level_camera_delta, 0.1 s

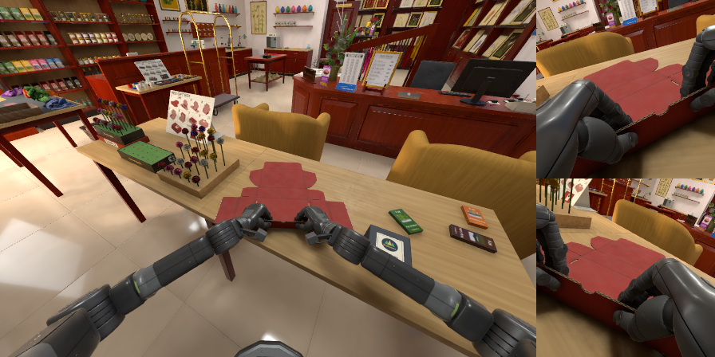R 108 542 396, -42 85 32, -5 -38 92, 0, tips 16 40 124, 22 52 126, 4 51 124, -12 48 122, -28 49 110. L 3 542 403, 47 85 25, -18 37 -91, 0, tips 16 -39 124, 20 -52 126, 3 -50 125, -12 -48 121, -27 -49 109. Base. Head 2 38. Camera 1399, 0 64 77, 100 0 0

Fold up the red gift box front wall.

R511501523500492500501t504531484i497481491m501494497r501494498l500501500 L511502515500491500500t504469484i499522490m501508496r501504498l499500500 B500500500
